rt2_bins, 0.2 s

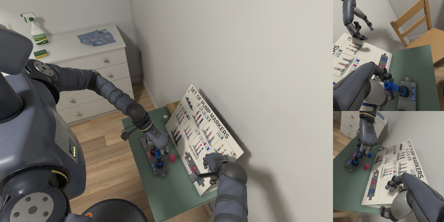R 519 -156 203, 0 0 -100, 34 94 0, 45, tips 15 16 124, 23 77 125, 6 77 125, -10 40 66, -22 40 60. L 398 54 123, 0 1 -100, -56 83 1, 17, tips 15 -29 124, 25 -61 126, 6 -61 125, -10 -41 58, -22 -41 53. Camera 243 -423 929, 26 63 -73, 91 -41 -3

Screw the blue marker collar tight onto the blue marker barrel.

0 128 128 128 128 128 128 134 128 128 128 128 128 128 128 128 128 128 128 128 128 128 128 127 128 128 128 129 54 250 128 128 128 128 128 128 128 128 128 128 128 128 128 128 127
